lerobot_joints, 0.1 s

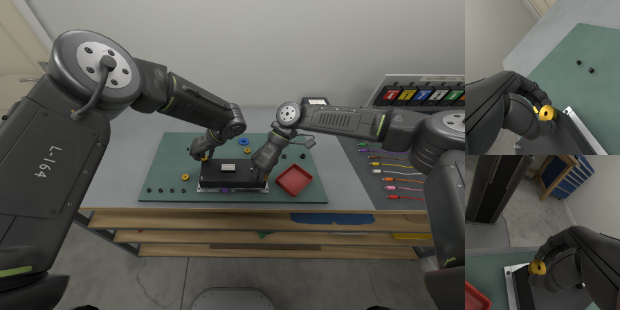R joints 91 36 -107 89 130 -71 -93, 456 -102 92, 1 0 -100, -70 72 0, 19, tips 13 24 105, 20 55 105, 5 55 106, -9 36 47, -18 36 43. L joints 111 -1 -140 81 106 -81 152, 534 98 92, 0 0 -100, -9 -100 0, 19, tips 11 -23 104, 20 -54 105, 6 -54 105, -8 -36 47, -18 -35 43. Torso joints 745. Base. Head 0 49. Camera 135 -2 563, 66 0 -75, 0 -100 0
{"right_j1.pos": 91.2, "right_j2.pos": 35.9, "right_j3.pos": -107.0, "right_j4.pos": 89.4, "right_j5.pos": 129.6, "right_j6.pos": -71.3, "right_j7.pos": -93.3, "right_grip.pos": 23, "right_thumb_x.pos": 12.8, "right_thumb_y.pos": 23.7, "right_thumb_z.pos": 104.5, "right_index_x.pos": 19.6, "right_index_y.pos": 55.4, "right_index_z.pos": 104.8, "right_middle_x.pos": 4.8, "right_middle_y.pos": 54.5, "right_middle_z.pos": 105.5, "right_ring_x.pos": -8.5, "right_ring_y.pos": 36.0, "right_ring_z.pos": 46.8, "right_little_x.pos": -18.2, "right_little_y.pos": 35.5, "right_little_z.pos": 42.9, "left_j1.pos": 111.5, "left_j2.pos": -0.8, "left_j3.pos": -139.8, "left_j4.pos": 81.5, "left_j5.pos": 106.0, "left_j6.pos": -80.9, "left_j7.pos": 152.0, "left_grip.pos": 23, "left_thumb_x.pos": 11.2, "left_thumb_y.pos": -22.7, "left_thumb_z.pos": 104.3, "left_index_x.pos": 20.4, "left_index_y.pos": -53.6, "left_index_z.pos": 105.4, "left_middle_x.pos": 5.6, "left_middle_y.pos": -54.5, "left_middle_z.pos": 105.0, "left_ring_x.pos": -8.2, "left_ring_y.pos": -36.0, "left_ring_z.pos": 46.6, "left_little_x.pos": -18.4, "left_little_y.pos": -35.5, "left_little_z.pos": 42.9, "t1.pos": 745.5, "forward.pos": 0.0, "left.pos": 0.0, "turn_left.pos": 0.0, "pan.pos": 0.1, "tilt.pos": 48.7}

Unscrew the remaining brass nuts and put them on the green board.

{"right_j1.pos": 91.4, "right_j2.pos": 36.0, "right_j3.pos": -107.2, "right_j4.pos": 89.7, "right_j5.pos": 129.5, "right_j6.pos": -70.9, "right_j7.pos": -92.6, "right_grip.pos": 5, "right_thumb_x.pos": 11.7, "right_thumb_y.pos": 28.7, "right_thumb_z.pos": 103.5, "right_index_x.pos": 19.7, "right_index_y.pos": 53.4, "right_index_z.pos": 104.3, "right_middle_x.pos": 4.8, "right_middle_y.pos": 52.0, "right_middle_z.pos": 104.5, "right_ring_x.pos": -8.8, "right_ring_y.pos": 35.3, "right_ring_z.pos": 47.2, "right_little_x.pos": -17.7, "right_little_y.pos": 35.1, "right_little_z.pos": 43.0, "left_j1.pos": 111.7, "left_j2.pos": -0.7, "left_j3.pos": -139.8, "left_j4.pos": 82.1, "left_j5.pos": 105.6, "left_j6.pos": -80.7, "left_j7.pos": 151.8, "left_grip.pos": 5, "left_thumb_x.pos": 11.7, "left_thumb_y.pos": -29.2, "left_thumb_z.pos": 102.3, "left_index_x.pos": 19.9, "left_index_y.pos": -50.6, "left_index_z.pos": 103.9, "left_middle_x.pos": 5.6, "left_middle_y.pos": -51.0, "left_middle_z.pos": 103.5, "left_ring_x.pos": -8.3, "left_ring_y.pos": -35.7, "left_ring_z.pos": 46.7, "left_little_x.pos": -18.1, "left_little_y.pos": -35.5, "left_little_z.pos": 43.0, "t1.pos": 745.5, "forward.pos": -0.1, "left.pos": 0.0, "turn_left.pos": 0.0, "pan.pos": 0.0, "tilt.pos": 48.7}
